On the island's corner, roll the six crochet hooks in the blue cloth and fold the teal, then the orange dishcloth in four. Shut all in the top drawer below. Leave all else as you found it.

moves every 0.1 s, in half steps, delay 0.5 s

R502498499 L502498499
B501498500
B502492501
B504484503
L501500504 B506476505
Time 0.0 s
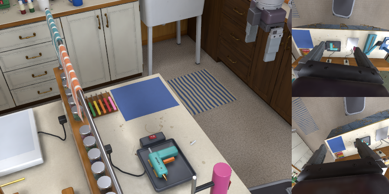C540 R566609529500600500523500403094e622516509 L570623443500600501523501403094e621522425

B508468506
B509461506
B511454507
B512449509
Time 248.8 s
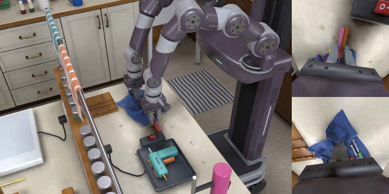C540 R476745538501600497593500537002e507630563 L495742496500600500407500462021e529623502

L539498492
L548500492
L551500493
L548500492
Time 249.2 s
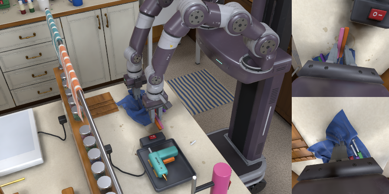C540 R476745538501600497593500537002e507630563 L497737495499600500407499463021e532619501

L541500493
L530500496
L519502498
L512506498
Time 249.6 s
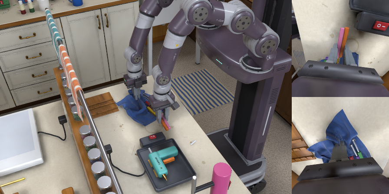C540 R476745538501600497593500537002e507630563 L506737493499600500407499462021e535616499

L509510498
L504514499
L503518500
L503518500
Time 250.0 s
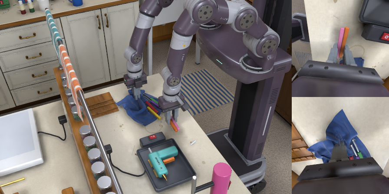C540 R476745538501600497593500537002e507630563 L513738491500600500407500462021e537615497

L503510500
hold
hold
hold
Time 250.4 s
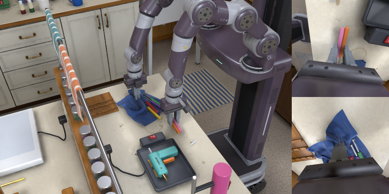C540 R476745538501600497593500537002e507630563 L514740491500600500407500462021e535618496

hold
L501498502
hold
hold
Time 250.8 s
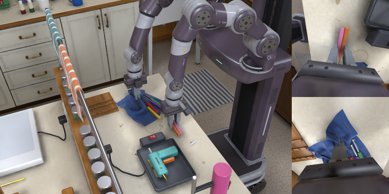C540 R476744538501600497593500537002e507630563 L514743490500600500407500462021e535619496

L501498502
L501500502
L501504502
L501506502
L501506502
L501504502
L501504502
hold
L501498502
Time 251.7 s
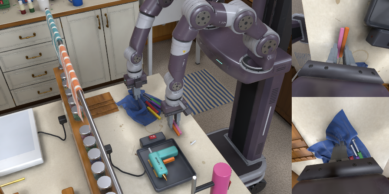C540 R476745538501600497593500537002e507630563 L514743491500600500407500462021e534620496

hold
hold
hold
hold
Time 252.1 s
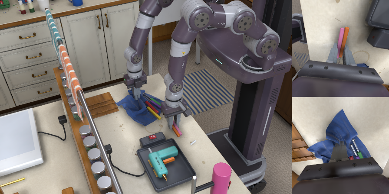C540 R476744538501600497593500537002e507630563 L514745491500600500407500462021e534621496

hold
hold
hold
hold
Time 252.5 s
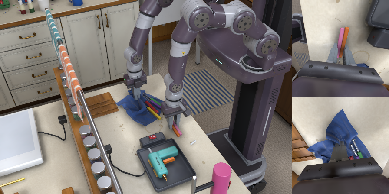C540 R476745538501600497593500537002e507630563 L514745491500600500407500462021e534621496

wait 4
L503498500500502500510
L503498500502502499507
L501496502
L500490500
L500482500
L501474502
L501470504500500500504
L501472504
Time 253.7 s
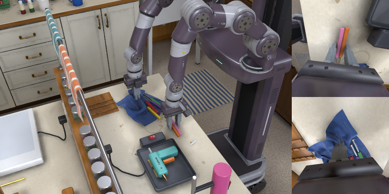C540 R476745538501600497593500537002e507630563 L515744491500600500407501463028e534620496

L499478506500498500500
L493486511500494500500
L487494518499492498500
L475498530499490498500
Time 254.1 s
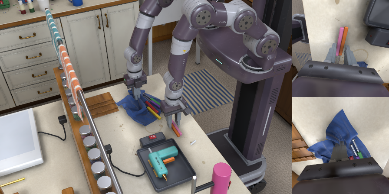C540 R476745538501600497593500537002e507630563 L514740491500600500407500463028e536616497

L467498542500490500500
L460498550501490502500
L456498553500490500500
L457498552500488500500
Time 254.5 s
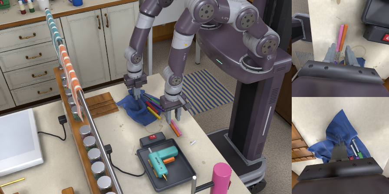C540 R476744538501600497593500537002e507630563 L513737492500600500408500461032e537614499

L459498548500488503503
L467498542501490502500
L477498532500490500500
L485502523
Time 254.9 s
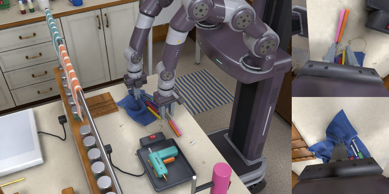C540 R476745538501600497593500537002e507630563 L505737502501600500411501454032e533616507

L490506516
L495512509501500502500
L497514505
L500508503
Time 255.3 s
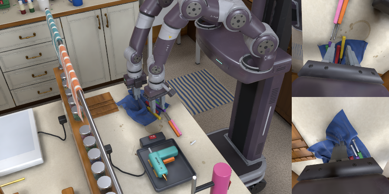C540 R476745538501600497593500537002e507630563 L497736512501600500415501447035e531619513

hold
hold
hold
hold
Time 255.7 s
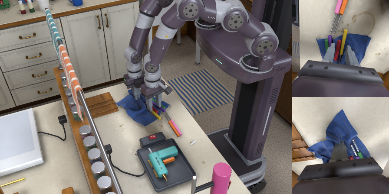C540 R476745538501600497593500537002e507630563 L495739514501600500417500445035e529622514

L503502500
L501506502
L500510500
L500510500
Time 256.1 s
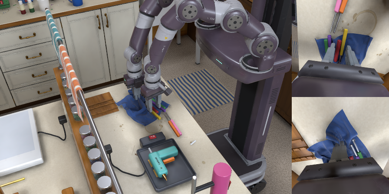C540 R476745538501600497593500537002e507630563 L495739515500600500416500445035e529622514

L501508502
L500508503
L501510502
L501510502500500500497
L501506502500500500509
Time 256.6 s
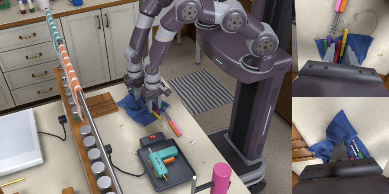C540 R476745538501600497593500537002e507630563 L495741515501600500416501445035e528623514

hold
L502500499
hold
hold
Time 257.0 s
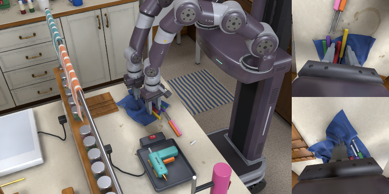C540 R476745538501600497593500537002e507630563 L494743515500600500416500445035e528625515

L501498502
hold
hold
L503498500500500503493
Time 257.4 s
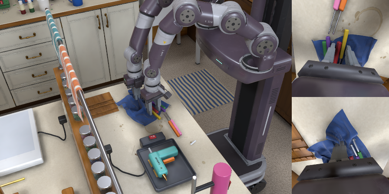C540 R476745538501600497593500537002e507630563 L494744515501600500416501445034e527626515

hold
L503500500500500500493
hold
L501498502500500500493
hold
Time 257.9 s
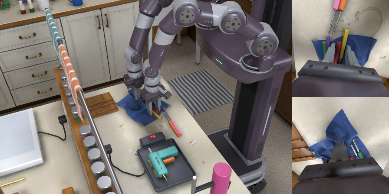C540 R476745538501600497593500537002e507630563 L494744515500600500416500445034e527626515

L503500500498500501493
hold
hold
hold
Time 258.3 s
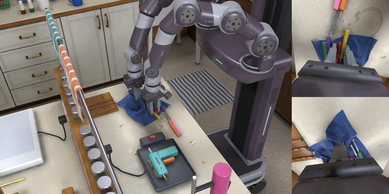C540 R476745538501600497593500537002e507630563 L494744515500600500416500445026e528626515

hold
hold
L501498502500500500493
hold
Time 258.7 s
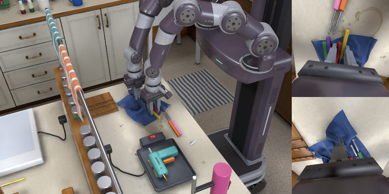C540 R476744538501600497593500537002e507630563 L495744515499600500416499445026e528625515

L501498502500500500493
hold
hold
L502498499
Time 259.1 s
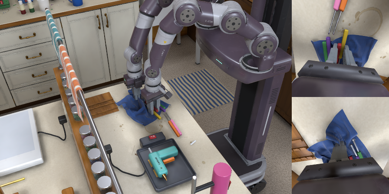C540 R476745538501600497593500537002e507630563 L495744515499600500416499445021e528625515

hold
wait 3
R501498504
R501498507
R500498510
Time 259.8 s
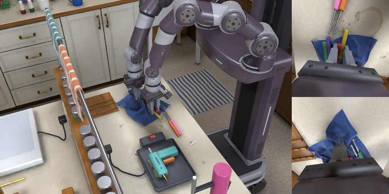C540 R476745538501600497593500537002e507630563 L494744515499600500416499445021e528625515

R499498511
R499500511
R499500511
R500500513
R498500514
R498500514
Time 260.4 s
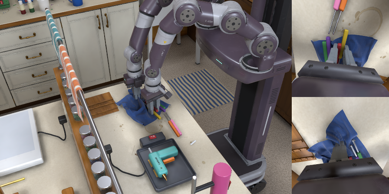C540 R476744540501600497593500537002e507629564 L494744515499600500416499445021e528626515

R498500514
R499500511
R497500512 L504496499
R497500512
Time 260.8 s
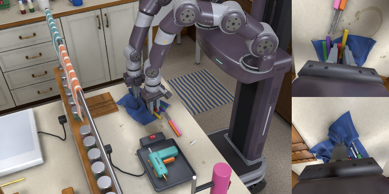C540 R476744541501600497593500537002e507629565 L494744515499600500416499445021e528626515

R498498514
R499498511
R497500512
R499500511
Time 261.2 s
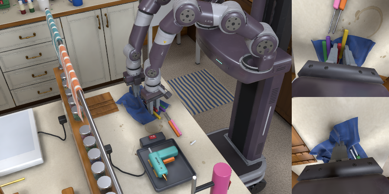C540 R476744543501600496593500537002e506628566 L494744515499600500417499445021e528625515

R502498512
R500498510
R500500510
R500500510
